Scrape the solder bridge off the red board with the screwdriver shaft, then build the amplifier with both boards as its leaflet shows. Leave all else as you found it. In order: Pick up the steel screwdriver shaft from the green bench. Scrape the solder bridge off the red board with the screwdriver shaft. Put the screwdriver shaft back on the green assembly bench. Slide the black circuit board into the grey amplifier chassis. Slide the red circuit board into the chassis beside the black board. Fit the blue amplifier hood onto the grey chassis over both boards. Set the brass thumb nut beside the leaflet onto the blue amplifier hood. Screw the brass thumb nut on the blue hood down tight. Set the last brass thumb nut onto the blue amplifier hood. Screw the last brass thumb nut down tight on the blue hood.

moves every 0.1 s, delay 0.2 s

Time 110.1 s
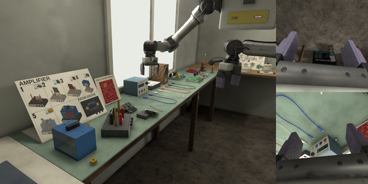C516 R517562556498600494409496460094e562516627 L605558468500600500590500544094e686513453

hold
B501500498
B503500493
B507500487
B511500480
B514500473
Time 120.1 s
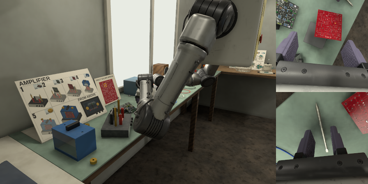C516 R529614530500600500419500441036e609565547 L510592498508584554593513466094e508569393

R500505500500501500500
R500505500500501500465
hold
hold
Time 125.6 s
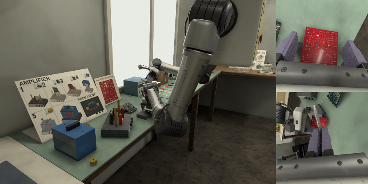C516 R514576551463556426466566567005e605561553 L518607511509584553593512465094e527576405

hold
L500500500500500500460
L500500500500500500460
L500500500500500500490
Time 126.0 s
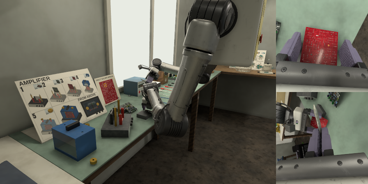C516 R514576551463556426466566567005e605561553 L518607510509584553593512465076e527576405

L500500500500500500490
L500500500500500500490
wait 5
R496502494500501500500 L500491500
R491504486500503500500 L499484499501499500500
R483508473500505500500 L495485496505495498500
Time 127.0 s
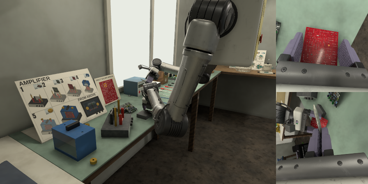C516 R513576550462556426466566567005e605561552 L518605511509584553593512465075e527576406

R476511463500507500500 L491491493510490496500
R472513457500508500500 L489495491513486495500e528506482
R471514456500508500500 L487498490514484495500e536507482
R471514456500508500500 L486499491515483495500e537505484
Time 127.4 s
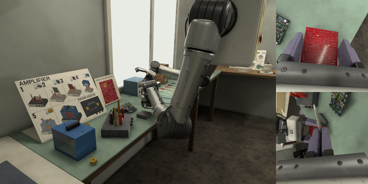C516 R502581533455556430474566570005e601566544 L514600508505574567598510482075e532578400

R471513457500509500500 L485499491515483495500e540503489
R472513458500508500500 L485500490514484496500e537502491
R476514463500507500500e486509468 L487501490513485496500
R485515477500505500500 L491504493509490497500
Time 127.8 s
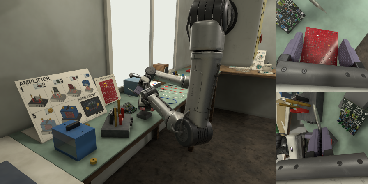C516 R490587515447556436482566573005e595571531 L508600504491558581600503508075e548579395

R494516491 L495508497505494498500
R499513500 L498509500
R501508502 L500508502
L500506500
